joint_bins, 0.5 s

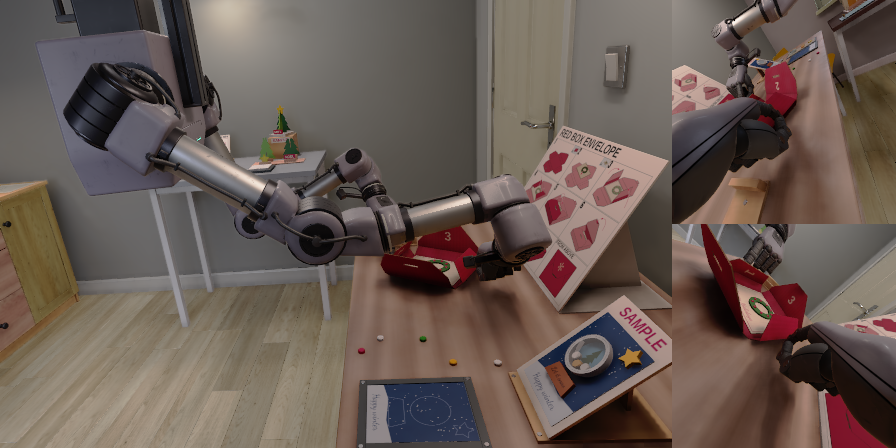R joints 46 1 53 48 -88 -84, 640 -129 12, 11 19 -97, 9 97 21, 0, tips 33 78 95, 26 110 122, 5 40 64, -11 38 59, -27 37 54. L joints 12 3 106 51 -98 -55, 468 135 11, 0 -22 -98, -30 93 -21, 0, tips 33 -78 94, 26 -110 121, 5 -40 64, -11 -37 59, -27 -36 55. Torso joints 490. Base. Camera 315 -911 456, 3 94 -33, 99 -7 -10

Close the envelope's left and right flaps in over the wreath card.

116 124 150 124 123 137 0 128 128 128 128 128 128 128 128 128 128 128 128 128 128 128 135 120 118 120 128 125 0 128 128 128 128 128 128 128 128 128 128 128 128 128 128 128 128 128 128 128
